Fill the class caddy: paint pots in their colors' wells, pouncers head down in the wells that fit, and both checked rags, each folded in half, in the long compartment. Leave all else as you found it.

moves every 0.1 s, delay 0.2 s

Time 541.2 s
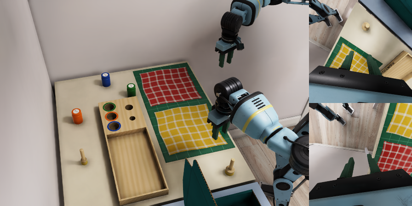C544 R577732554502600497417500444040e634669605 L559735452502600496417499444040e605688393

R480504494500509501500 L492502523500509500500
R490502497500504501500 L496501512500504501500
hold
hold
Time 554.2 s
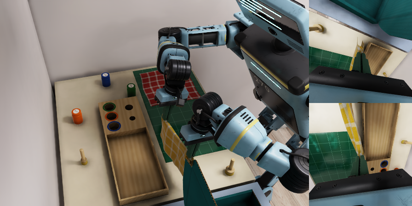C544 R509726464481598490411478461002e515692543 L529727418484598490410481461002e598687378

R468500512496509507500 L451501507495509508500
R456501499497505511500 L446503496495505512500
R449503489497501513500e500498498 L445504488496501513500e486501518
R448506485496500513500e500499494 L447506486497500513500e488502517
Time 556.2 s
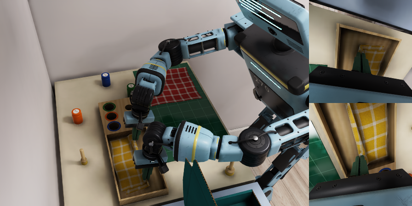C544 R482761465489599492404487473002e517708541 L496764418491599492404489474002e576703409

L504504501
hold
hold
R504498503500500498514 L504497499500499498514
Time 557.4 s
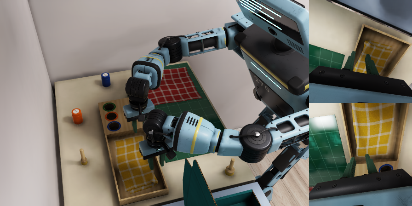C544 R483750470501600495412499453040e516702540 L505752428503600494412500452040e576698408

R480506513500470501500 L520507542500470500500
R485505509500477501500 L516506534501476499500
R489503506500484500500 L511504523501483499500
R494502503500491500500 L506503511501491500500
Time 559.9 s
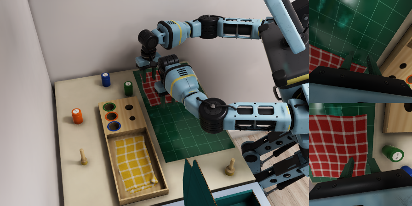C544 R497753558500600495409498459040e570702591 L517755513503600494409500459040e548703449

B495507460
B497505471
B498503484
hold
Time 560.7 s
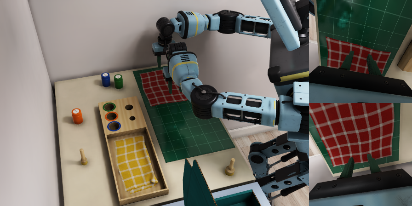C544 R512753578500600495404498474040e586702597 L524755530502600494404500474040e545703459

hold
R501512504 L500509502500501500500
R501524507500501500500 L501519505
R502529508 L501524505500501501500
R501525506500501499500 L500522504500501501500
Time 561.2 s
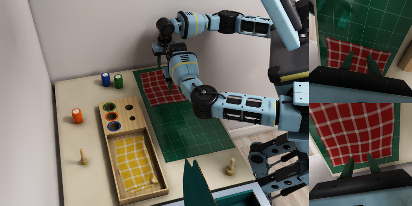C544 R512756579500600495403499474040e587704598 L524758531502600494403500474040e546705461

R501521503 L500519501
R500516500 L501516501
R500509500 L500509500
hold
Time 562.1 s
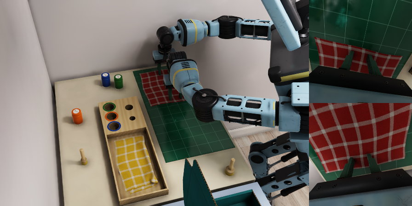C544 R512766581500600496403499475040e587708596 L525768532501600494403499475040e547709462

R499505500500500500490 L499503500500500500490
R499505500499500500490 L499503500499500500490
R499505500499500500490 L499503500499500500490
R500505500499500500490 L499503500500500500490
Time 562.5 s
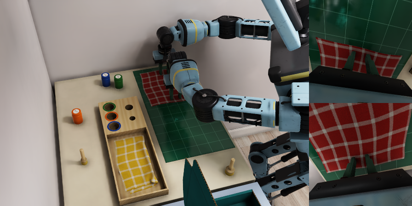C544 R512766581500600496403499475022e587708596 L525768532501600495403500476021e547709462

R500505500500500500490 L499503499500499500490
R500505500500500500494 L498503499499499500494
R500505500500500500495 L499503499499500500494
hold
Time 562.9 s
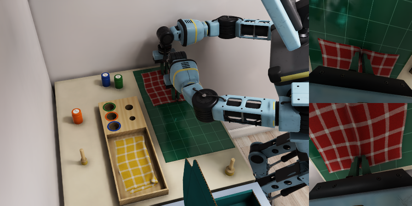C544 R512766581500600496403499475005e587708597 L525768532501600494403499475003e547709462

hold
R500489501 L500486499
R500471501 L500468499
R500454501e498476505 L500452500e494473499
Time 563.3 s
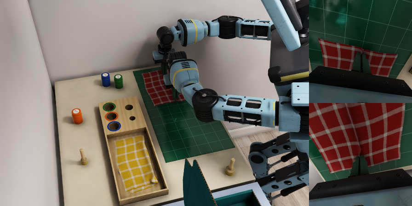C544 R512765581500600496403499475003e587708597 L525766532501600494403500475003e547709462

R500448500e497472504 L501447499
R499446500e497472501 L500444499
R499447500e496473498 L500445499
R499447500 L500445500e500464505
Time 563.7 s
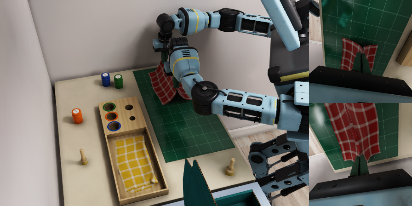C544 R512744581500600496403499475003e587697599 L525744532501600494403499475003e545697461

R500451501 L501450500e502463504
R500462501 L501461500e503468504
R500475500 L500474500e503476502
R500490500 L500489500e502488499
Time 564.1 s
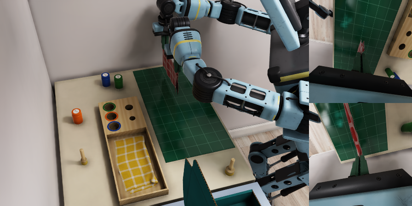C544 R512723581500600495403499475003e585686597 L525723532501600494403499475003e546682463

Le501494499
hold
hold
hold
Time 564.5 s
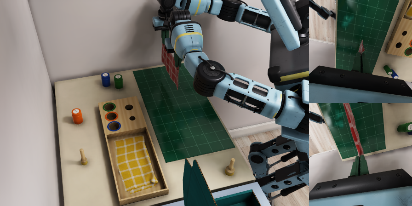C544 R512720581500600496403499475003e585685596 L525720532501600494403499475003e546678463

hold
hold
B501499503
B502497511
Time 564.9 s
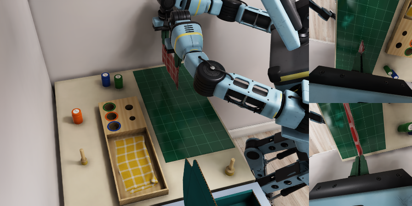C544 R512720581500600496403499475003e585685596 L525720532501600494403499475003e546679463

B504494522
B507491534
B509488545
B511486554
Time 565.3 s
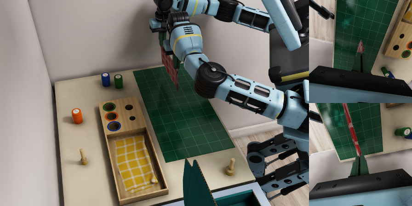C544 R506720574500600496405499470003e578685594 L521720527501600494405499469003e547679459

B513484563
B514482570
B515481574
B516480577
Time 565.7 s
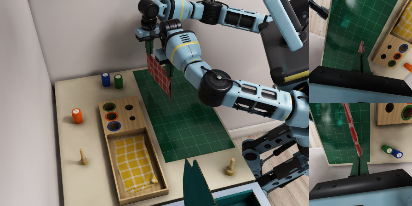C544 R489720553501600496412499453003e556685586 L513720509502600495412499452003e551679447

B516480578
B516480578
B515481575
B514482570
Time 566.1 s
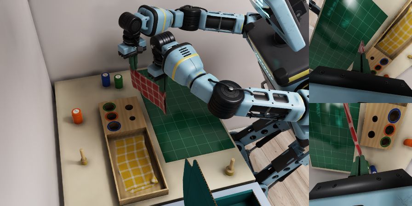C544 R474720523502600496425499434003e532685570 L507720486503600495425499433002e558679434

B513484564
B512486556
B509488547
B507490537
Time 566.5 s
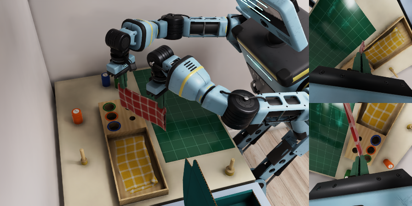C544 R467720495503600497440499420003e514685552 L507720465504600496440499420002e567679424

B505493526
B503497514
hold
hold
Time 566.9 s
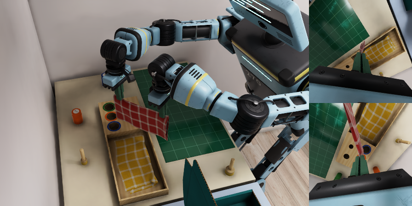C544 R465720483503600497446499416003e508685544 L508720456505600496447499415002e571679420

hold
hold
hold
hold
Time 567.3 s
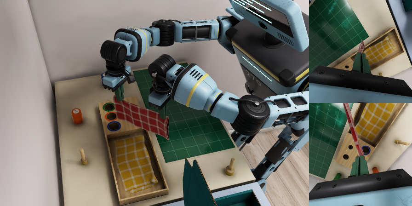C544 R466720483503600497446499416003e508685544 L508720456505600496447499415002e572679420

hold
hold
R497503495497505504500 L492503487497505504500
R495506489494510508500 L484507474494510508500
R494508486493513509500 L480509468493513509500
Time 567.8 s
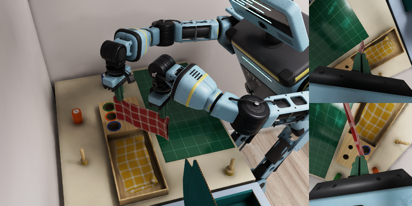C544 R465721482501600495444496417003e508685545 L507720454502600494444497417002e572679419

R494508486493514510500 L478509467493514510500
R495508486493514510500 L477509467493514510500
R495508485492514510500 L477509468492514511500
R495507485492514510500 L475509468492514511500e507503487
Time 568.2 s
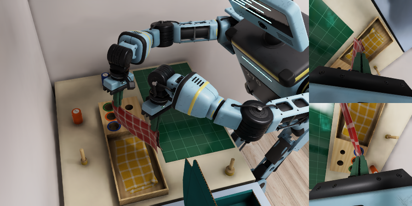C544 R463724476485598486431479431003e507689548 L498724440487598486431480431002e574680414

R497508485493513510500 L475508469492514510500e505502490
R497507484493513511500 L475507470492514510500
R497507484492514511500 L475508470493514511500
R497508483492514510500 L474508471493514511500
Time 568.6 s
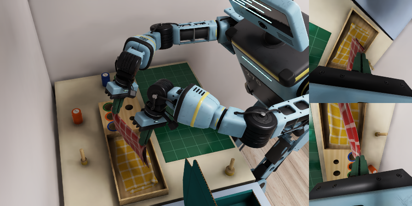C544 R461727469466592480423461449003e507693549 L487728426468593479422462450002e576682410

R498507482493513510500 L474508472492513511500
R498508483493513510500 L476509475493513510500
R499510485493512508500 L479511478494512509500
R503516492497508502500e502507493 L491516488497507503500
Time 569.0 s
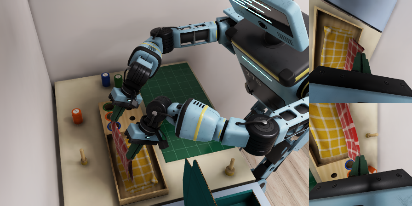C544 R460731462449583479422445471003e508697546 L477732414451584478421446472002e578687406

R508523499501503496500e501507497 L503523497500503496500e501507500
R517528505503500489500e501509500 L516528505503501490500
R526531508504500484500 L526531508505500485500
R530532508505500482500 L530533508505499482500
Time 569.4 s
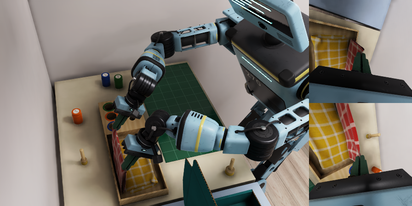C544 R464740460452586482418449477003e509700544 L477741412452586481417449478002e578691405

R531533508505500482500 L530532508505499481500
R530532509505500482500 L531532509505500481500
R530530509505500482500 L530530509505500482500
R527525507505500483500 L526525507505500483500
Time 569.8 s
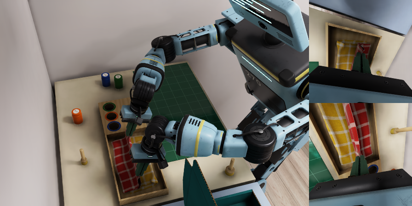C544 R477754464476596488407473474003e510707544 L490755416477597487407475474002e578696406

R521518506504500485500e502505495 L521518506504500486500
R511509503502500491500e501501497 L512510504502500491500
R504503501501500497500 L505503501
hold
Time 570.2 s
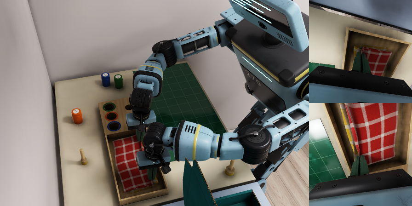C544 R485762466496600494404494473003e511710543 L499763418497600493404495473002e576699409

hold
R503495502501500498514 L503496499501500498513
R506488505501500496500 L506489499501500497500
R504475504 L505475500
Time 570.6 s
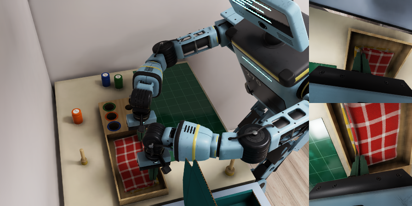C544 R486761467497600495404496473011e511710542 L500762418499600493404497473009e576699410

R499466503 L504466501500502499500
R492470507501499500500 L507469503500510499500e505481491
R486481513501498500526 L513480506500520499540
R482490518501498500500 L518489509500528499540
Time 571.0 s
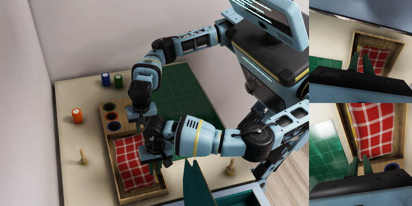C544 R486750469499600495404498473017e510705543 L502750418500600494402499479015e578693406

R479494521501498500500 L520494511501531499540
R478495523501498500500 L521495511501533499500
R477496523501498500500e497493514 L522495511500533499500e513496484
R478496522501497500500e497492513 L523495511500533499500e513495486
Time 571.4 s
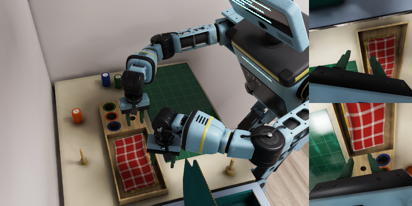C544 R477746477500600497405499470043e508703549 L511747423499600495403500524070e583691398

R478496523501497501500 L523495511501533499500e511496487
R478496523501498501500 L522495511501533498500e512497488
R477496523501498500500 L522495511500533499500e511498489
R478497523501497500500 L522496511500533499500e510498490
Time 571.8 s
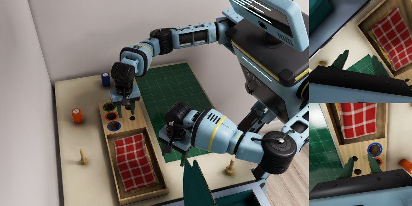C544 R468744487499600498406498466043e507700554 L520745428498600496426501567069e589689392

R478496522 L523496511500533499500
R478496522501498501500 L523495512501532498500
R478495523501497501500 L522495511501532498500
R478496523501497500500 L522496511500533499500
